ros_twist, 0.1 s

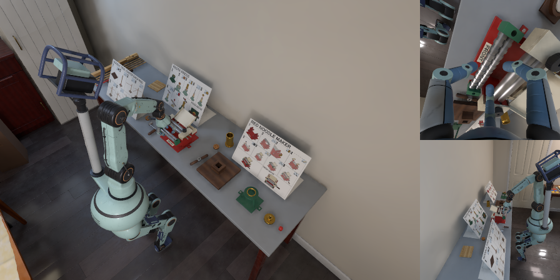R 360 105 123, 17 0 -99, 99 0 17, 53, tips 0 -34 147, 30 17 146, -30 17 146. Base. Camera -227 -955 1396, 44 48 -76, 73 -69 -2

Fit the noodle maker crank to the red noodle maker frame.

twist: {linear: {x: -0.147, y: 0.062, z: 0.005}, angular: {x: 0.10, y: 0.18, z: -0.32}}
gripper: {position: 0.046}
thumb: {thumb_x: 0.000, thumb_y: 0.015, thumb_z: -0.010}
index: {index_x: -0.001, index_y: -0.007, index_z: -0.010}
middle: {middle_x: 0.000, middle_y: -0.007, middle_z: -0.010}
cmd_vel: {linear: {x: 0.000, y: 0.000}, angular: {z: 0.00}}
